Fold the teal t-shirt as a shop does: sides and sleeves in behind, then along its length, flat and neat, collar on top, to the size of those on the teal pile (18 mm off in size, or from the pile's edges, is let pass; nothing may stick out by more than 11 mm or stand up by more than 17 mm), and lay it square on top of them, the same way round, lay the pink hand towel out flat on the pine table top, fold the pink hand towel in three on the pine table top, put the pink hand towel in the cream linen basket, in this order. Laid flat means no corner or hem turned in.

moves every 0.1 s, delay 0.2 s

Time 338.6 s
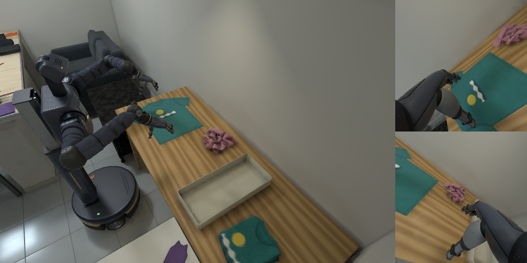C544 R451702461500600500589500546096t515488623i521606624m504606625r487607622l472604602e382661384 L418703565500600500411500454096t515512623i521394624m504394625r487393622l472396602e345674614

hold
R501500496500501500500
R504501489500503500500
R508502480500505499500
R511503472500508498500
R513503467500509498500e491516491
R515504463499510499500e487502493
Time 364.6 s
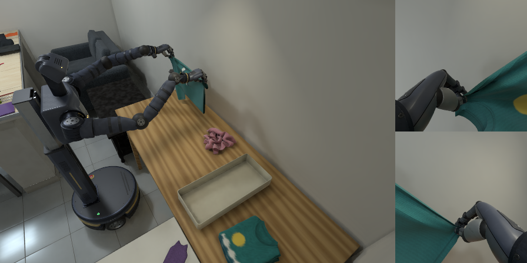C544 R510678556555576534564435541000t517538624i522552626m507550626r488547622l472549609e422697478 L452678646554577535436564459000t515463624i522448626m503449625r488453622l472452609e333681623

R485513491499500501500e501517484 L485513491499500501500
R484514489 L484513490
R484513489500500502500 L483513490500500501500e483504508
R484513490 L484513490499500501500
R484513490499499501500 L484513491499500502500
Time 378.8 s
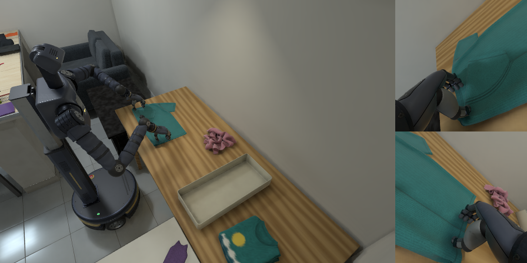C544 R440766514499600499584501554049t515515624i521579625m504579625r488579622l473582609e391738428 L382766600498600499416498446049t515485625i521421625m504421625r487421622l473419609e295699631

R500501500 L500502500
R500501500
hold
hold
L500500500
R499501500
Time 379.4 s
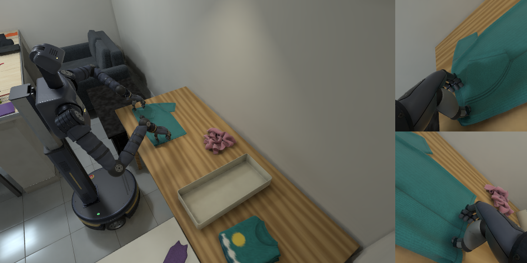C544 R440767514499600499584501554049t515515624i521579625m504579625r488579622l473582609e391738428 L382767600498600499416498446049t515485625i521421625m504421625r487421622l473419609e295700631

L500501500
R500501500
hold
R500502500 L500501500
R500502500 L500502500
R500502500
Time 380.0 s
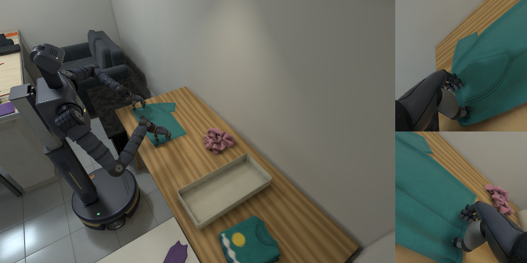C544 R440767514499600499584501554049t515515624i521579625m504579625r488579622l473582609e391738428 L382767600498600499416498446049t515485625i521421625m504421625r487421622l473419609e295700630

Rt500500501
hold
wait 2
Rt500499500 L500501500
hold
L500501500
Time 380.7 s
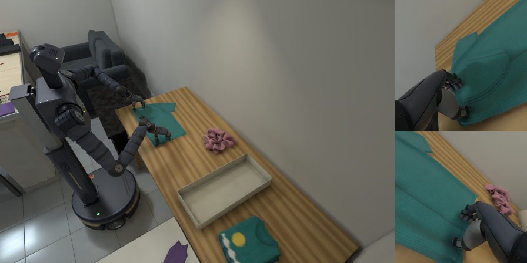C544 R440768514499600499584502554049t515515625i521579625m504579625r488579622l473582609e391738428 L382767600498600499416498446049t515485625i521421626m504421625r487421622l473419609e295700630

R500502499 L500501500
L500501500t499500500
L500501500
hold
L500501500
Rt500499499
hold
Rt500491499i500506500m499508500r500507500l500506500 Lt499507500i500493500m500493500r500493500l500493500
R498501499t500483500i500512500m499516500r500513500l500509499 L499501499t499511500i500491500m500491500r500491500l500492500
R496501498t500482500i500514500m499517500 L497501499t499512499
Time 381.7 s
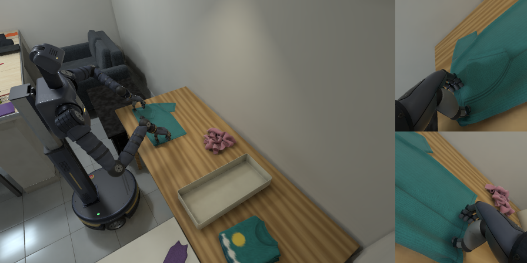C544 R439768514499600499584502554049t515515624i521579625m504579625r488579622l473582609e390738428 L382768600498600499416498446049t515485625i521421626m504421625r487420622l473418609e295700630

R496502497t500486499i500511499m500513499 L497501498t500509499i500495500l500498500
R497502498i500507499m500508499 L497502498t500507499i500496500
R498501498t500497500r500500499l500502500 L497502498
R497501498t500509502i500496501m500498501r500495499l500499501 L497501498t501503500
R497501498t500518502i500490501m500493501 L497501498i500498500r500501500
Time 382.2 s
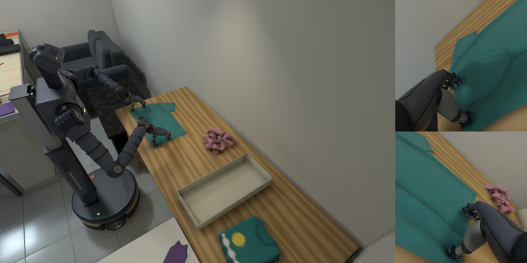C544 R438768513499600499584501554085t515496623i521595625m504596624r488592622l473591608e389738427 L381768599499600500416499446069t514496624i521412626m504412625r487412622l473411609e295701630

R497502498t501526500i500486501m500490501 Lt501493501i500502500m500502500r500505500l500504500
Rt501526498i500487500m500491500 L499502500t500486501i500507500m500503500l500504500
Rt501518498i500491500m500493500r500496501l500496500 L500502500t501481500i500510500m500505499l500502499
Rt501509498i500492499m500491499r500490500l500490500 Lt500487499i500508500r500503500l499500498
Rt500501500i500493499m500491500r500488500l500488500 Li500505500m500504500r500505500l499501498
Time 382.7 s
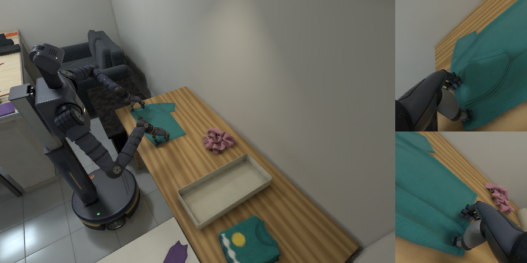C544 R436768512499600499584501554048t515521624i521581626m504587625r488587621l473589609e389738426 L380768599499600500416499446062t515491625i521413625m504414625r487416622l473418611e294701630

Rt500498500m500493500r500489500l499490500 Li500505500m500505501r500507500l499505498
Rm500495500r500493500l500494500 Lt500499500r500507500l500505499
Rr500495500l500496500 Lm500504500r500505500l500504500
Ri500499500m500497500l500497500 Li500504500m500503500r500504500l500503500
Rt499498501r500498500 Lr500503500l500503500
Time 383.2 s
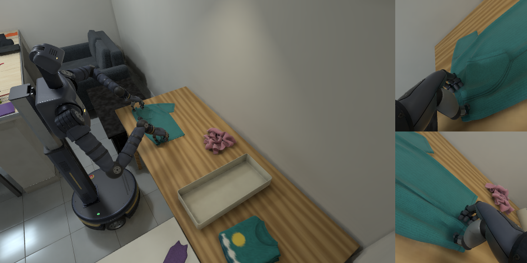C544 R437768512499600499584501554036t516524623i521573625m504576625r488572622l473574609e389738426 L380768599499600500416499446046t515481624i521420626m504421626r487424622l473422609e294701630

R500501500t499497501 L500501500m500502500
Rr500499500l500499500 Lm500502500r500502500l500502500
Rr500498500l500498500 Ll500502500
R500500499 L500500500
Ri500500501 Lr500501500
hold
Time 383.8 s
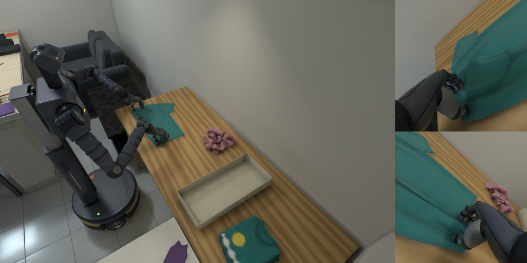C544 R437768512499600499584501554035t515523624i521572625m504574625r488569621l472571610e389738426 L380768599499600499416499446043t515481624i521422626m504425625r487429622l473427609e294701630

Lm500501500r500501500l500501500
Rm500499501
Rr500499500 Li500501500
Rm500499500l500499500 L500500500
Ri500499500
Rm500499500r500499500 Li500501500r500501500
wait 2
R500500500t500498501i500502500m500501500r500502500l500502500 Lt500502501i500499500m500499500r500498500l500499501
Rt500490501i500510500m500509500r500512501l500512501 L500499500t500507501i500494500m500493500r500490501l500493501
Rt500481501i500519500m500518500r500519501l499521499 Lt500514501i500488500m500486500r500486501l500485500
Rt500480500i500519500m500519500r500523500l499521497 Lt500514500i500487500m500485500r500482500l501484499
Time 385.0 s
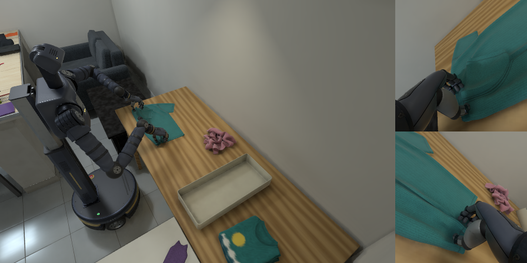C544 R437768512499600499584502554036t515522624i521572626m504573625r488567622l472570610e389738425 L380768599498600499416498446041t515481624i521424626m504426625r487430622l472428609e294701630

Rt500483499m500514500r500515499l501512497 Lt500512499r500487499
Rt500488498m500509499r500509499
Lt500502500l499497499
Rl500501500
Rt500499500 Lt500499500
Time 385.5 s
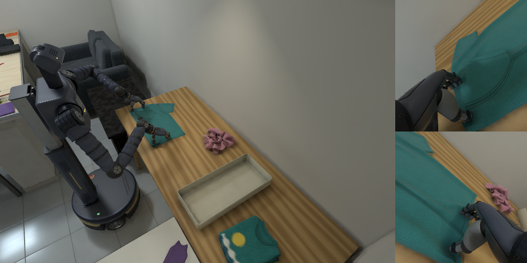C544 R437768512499600499584502554081t515498624i521593626m504595625r488593622l472593607e389738425 L380768599498600499416498446073t515498624i521410626m504410625r487410622l473410609e294700630

Rt500503501m500498501l500501500 Lt500499500
Rt500508502r500496500l500497501
Rt500512501i500497500m500497500
Rt500513501i500496500m500497500
R500500500t500510500i500495500m500497500
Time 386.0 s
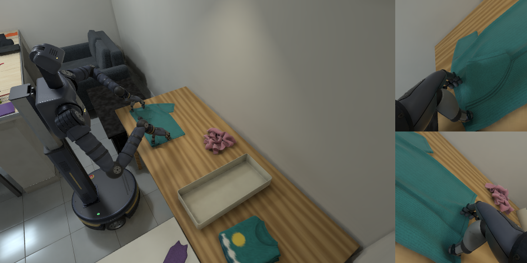C544 R437768512499600499584501554082t515498624i521593626m504596625r488594622l473594608e389738425 L380768599498600499416498446073t515497624i521410626m504409625r487409622l472408608e294700630

Ri500496500m500497500r500497500l499500500
Rt500502500m500497500r500495500l499499500
Ri500498500m500496500r500494500l499498500
Rl500499499
Rt500499500r500497500l500500499
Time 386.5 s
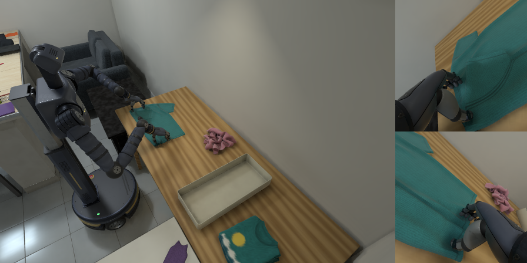C544 R437768512499600499584502554064t515510625i521587626m504592625r488588622l473587610e389738426 L380768599498600499416498446073t515497624i521410626m504409625r487409622l472408608e294700630

Rl499502498
Rl499502498
hold
Rt500499500
hold
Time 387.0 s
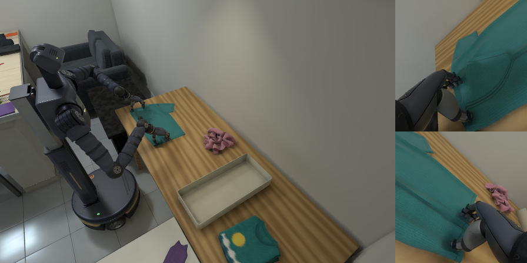C544 R437768512499600499584502554063t515509625i521586626m504589625r488583622l473583610e389738426 L380768599498600499416498446073t515497624i521410626m504409625r487409622l472408608e294700630

hold
Rt500497500i500502500m500501500r500501500l500502500
R500500500t500491500i500508500m500506500r500509501l500506499
Rt500485500i500514500m500512500r500517500l500514496
Rt500485499i500513500m500512500l500515495
Rt500488498i500508499r500511499
Rt500493498
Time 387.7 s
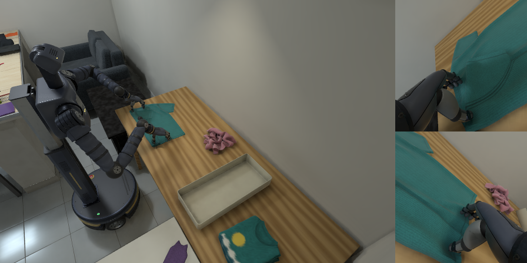C544 R437768512499600499584502554085t515497625i521598626m504597625r488596622l472595607e389738426 L380768599498600499416498446073t515497624i521410626m504409625r487409622l472408608e294700630

hold
Rt500501500
hold
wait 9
R500494500 L500495500
R499488500 L500489500
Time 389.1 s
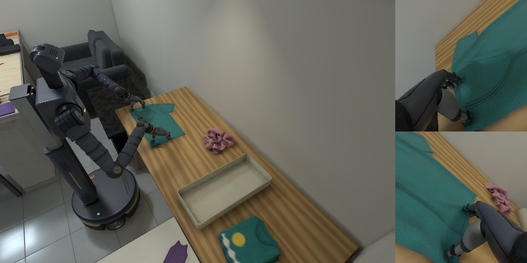C544 R437768512499600499584501554096t515491624i521603625m504602625r488603622l472602604e389738426 L380768599498600499416498446073t515497624i521410626m504409625r487409622l472408608e294700630

R500484500 L500484500500500499500
R501482500501501499500 L500482500
R501484500 L502483501501500499500
R501489501 L504487501
R502494501 L504493500500500500500
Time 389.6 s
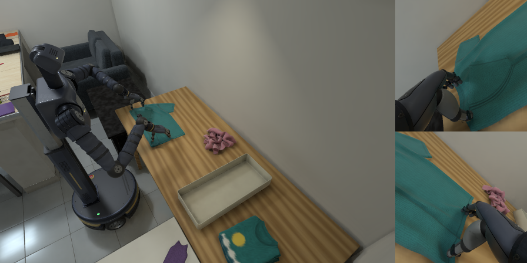C544 R437761512500600500584500554096t515491624i521603625m504602625r488603622l472602604e391737426 L380761599499600499416499446073t515497624i521410626m504409625r487409622l472408608e293698631

R501498501 L502498500
hold
hold
R504496502t500507501i500494501m500496500r500496500l500497502 L507495502t500496500i500503500m500504500r500504500l500504501
R508493505t500515501i500486501m500488500r500488500l500491504 L516491504t500488500i500511500m500512500r500512500l500512501
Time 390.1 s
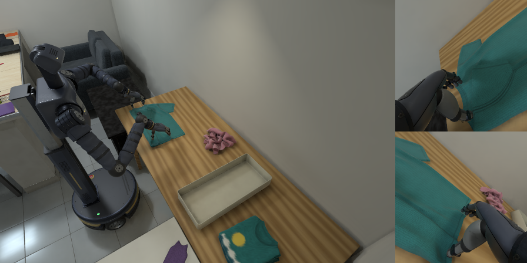C544 R437758513500600500584500554096t515491624i521603625m504602625r488603622l472602604e392736427 L381758599500600500416500446073t515497624i521410626m504409625r487409622l472408608e294697631

R511493507m500488500r500488500l500491504 L523490505t500488500i500511500m500512500r500512500l500512501
R513494508t500510500i500491500m500488500r500488500l500493503 L526491507t500489500i500511500m500512500r500512500l500508499
R514494509t500510499i500491499m500488500r500488500l500490502 L529492508t500490500i500512500m500511500r500511500l500508499e522497498
R515494509t500512500i500491500m500488500r500488500l500484501 L530493508t500491500i500505500m500505500r500505500l500503500
R516495509t500511500i500490500m500488500r500488500 L531494508t500498500i500505500m500504500r500504500l500505500
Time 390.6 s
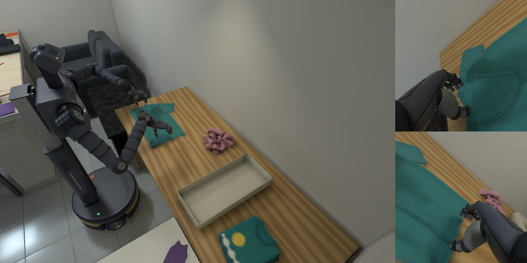C544 R442755515500600500584500554069t515506625i521589626m504589625r488590622l472593608e395735431 L390754601500600500416500446049t515485624i521421626m504422626r487422622l472421610e300697631

R516497509t500510500i500488500m500489500r500489500l500489500 L532495507t500497500m500502500
R515498509t500508500i500494500m500495500r500495500l500495500 L532496507t500497499i500505499m500503499l500502500
R515498509t500502500i500494500m500496500r500496500 L530496508t500498500i500501500m500501500
R514499508i500498500m500499500l500499500 L528498507
R514499507t500504499i500494499m500497499 L527500506e521497493
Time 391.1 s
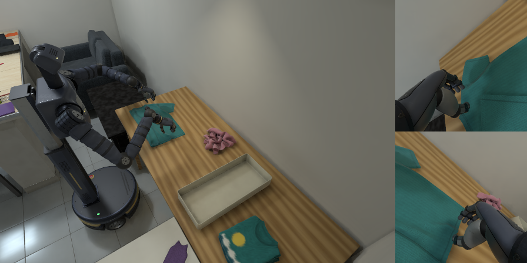C544 R450753521499600500584501554036t515521625i521573626m504572625r488572622l473574609e400733438 L408751606500600500416500446032t515477624i521430625m504430625r487429622l472428609e314697628

R514500507t500502500i500499500m500499500 L528501507
R515501508t500505499i500497499m500498500 L529501507
R515502508t500499500i500501500m500500501 L530502507
R515501508t500499500i500501500 L530503508
R515502508m500501500 L529504507
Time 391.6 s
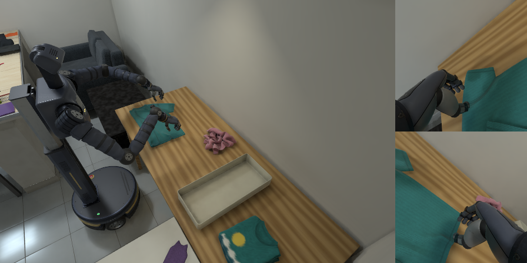C544 R458753525499600500584501554030t515524624i521569625m504570625r488571622l473573609e403731444 L424751610499600500416499446032t515477625i521430626m504430626r487429622l472427609e326697623

R515502507 L528505506
R514503507 L526506506
R512504506 L524506505
R509505505 L519507504
R508506504 L514508503
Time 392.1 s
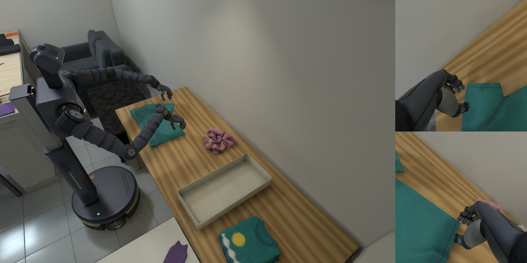C544 R468755530499600500584501554031t515524624i521570625m504570625r488571622l473573609e406728451 L441754614499600500416499446032t515477625i521430626m504430626r487429622l472427609e342698613

R505510503 L509512502
R503514502 L506515501
R501514501 L503515500
R501512500 L501512500
R500507500 L500507500
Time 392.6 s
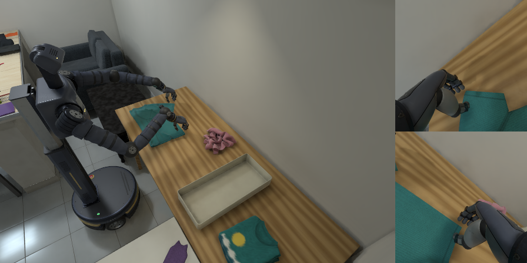C544 R471759532500600500584500554031t515524624i521570625m504570625r488571622l473573609e406729454 L447760615500600500416500446032t515477625i521430626m504430626r487429622l472427609e346700608

hold
hold
hold
R500503500 L500503500e501497500
R500506500 L500506500
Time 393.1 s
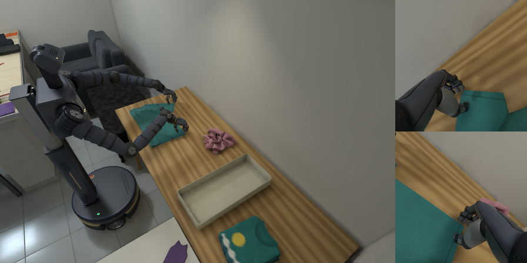C544 R471763532500600500584500554031t515524624i521570625m504570625r488571622l473573609e405730454 L447763615500600500416500446032t515477625i521430626m504430626r487429622l472427609e347702607

R500507500 L500507500
R500507500 L500507500
R500507500 L500507500
R500507500 L500507500
hold
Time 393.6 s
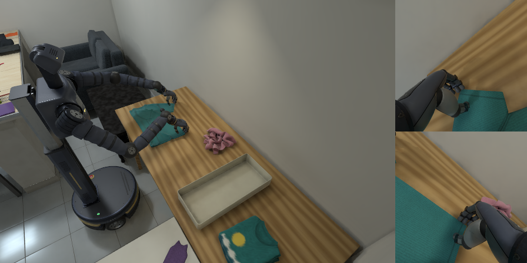C544 R471766532500600500584500554031t515524624i521570625m504570625r488571622l473573609e405730454 L448766616500600500416500446032t515477625i521430626m504430626r487429622l472427609e347702606

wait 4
R500500500
hold
hold
R499501500 L500501500
R499502500
R500503500 L500502499
R500503500
